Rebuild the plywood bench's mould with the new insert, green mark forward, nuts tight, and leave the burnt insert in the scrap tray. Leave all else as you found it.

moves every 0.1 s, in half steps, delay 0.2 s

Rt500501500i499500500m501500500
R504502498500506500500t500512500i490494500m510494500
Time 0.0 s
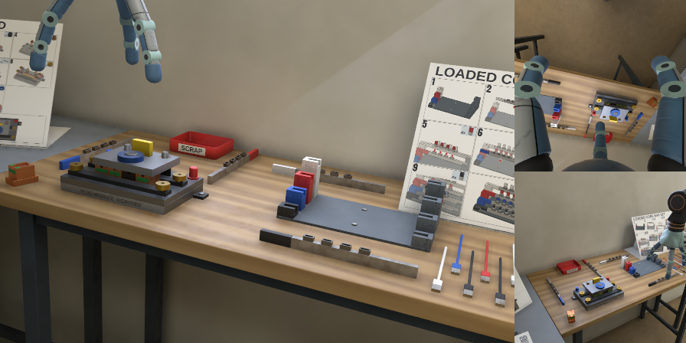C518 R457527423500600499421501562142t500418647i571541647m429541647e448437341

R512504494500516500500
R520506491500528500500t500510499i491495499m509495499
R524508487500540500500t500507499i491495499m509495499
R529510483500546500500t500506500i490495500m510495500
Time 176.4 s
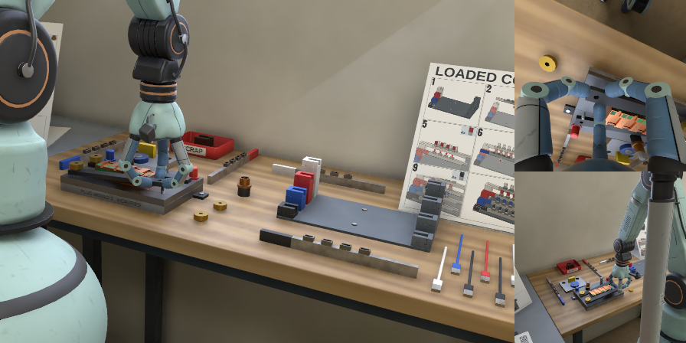C518 R464586476500600500413500550023t500477631i516507633m483508632e447445441

hold
hold
R497506499
R497516499
R497520499
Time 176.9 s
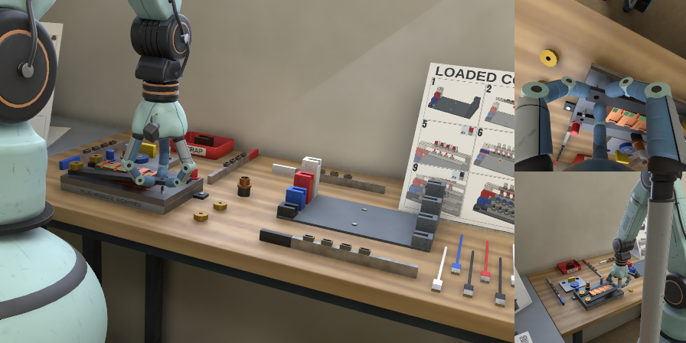C518 R465586477501600500413500549023t500478631i516507633m484509632e448445442

R497522499
R497514499
hold
hold
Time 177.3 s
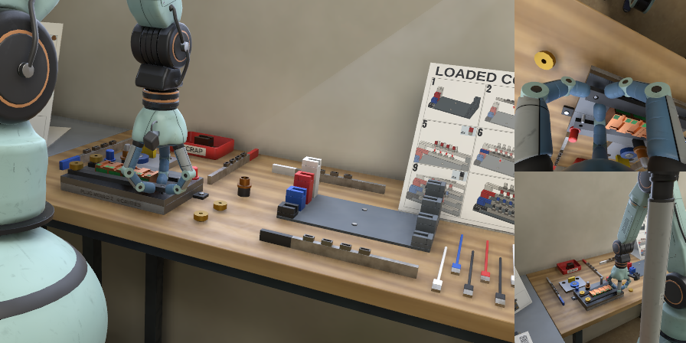C518 R465590477500600500413500548023t500477631i515507632m483509631e449447445

Rt500504498i492498495m507498496
Rt500501500i497500499m503499499
Rt500499500i501501500m499501500
Rt500497500i502502500m497502500
Rt500496500i503502500m496503500
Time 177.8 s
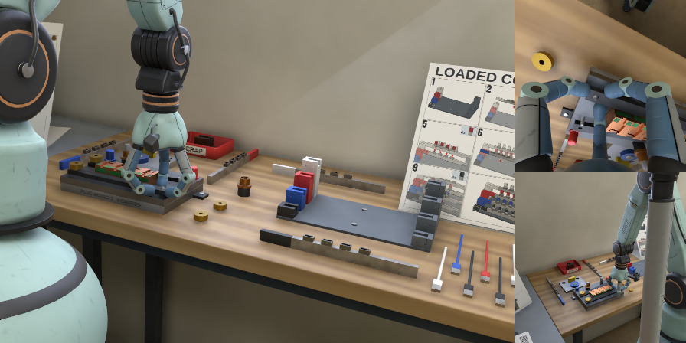C518 R465590477500600500413500548023t500476632i515506632m483508632e449447445

Rt500497499m497502500
hold
Rt500502499
Rt500502500m499501500
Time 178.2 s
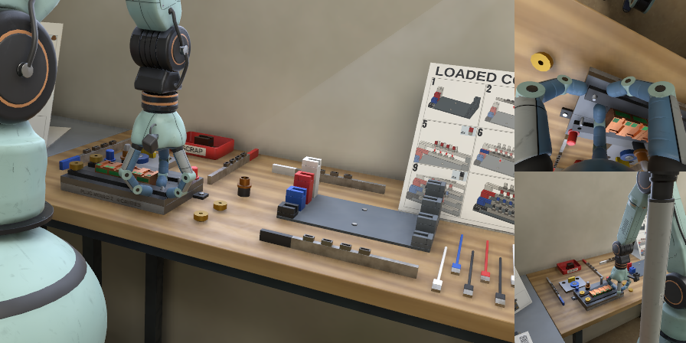C518 R464590477500600500413500549031t500472632i518508632m480510631e449447446

hold
R500498500
R500484500m499502500
R501470504500496500500
R508460522500484500500i503503500
R518460544498472501500t500501501m500500501
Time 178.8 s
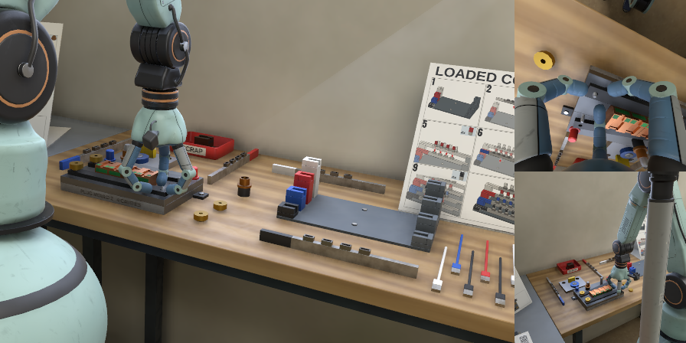C518 R465588477500600500412500548032t500474631i519509632m479512631e449447444

R526476565498470501500i503503500m500500501
R530494574500472500500
R523500562500478500500
R515500543500484500500
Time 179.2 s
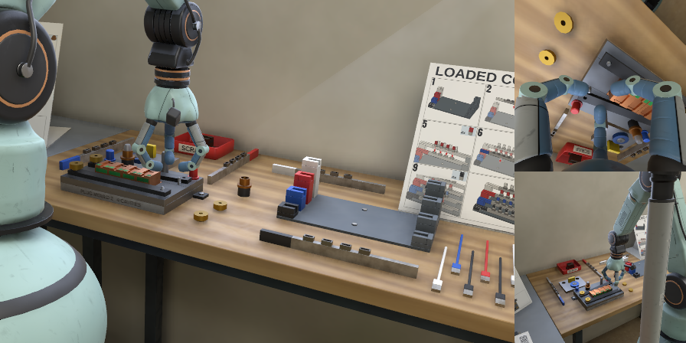C518 R469581487500600499405500531034t500475632i522512632m478512632e448445443

R506500520i500501500
R503500505502498499500
hold
hold
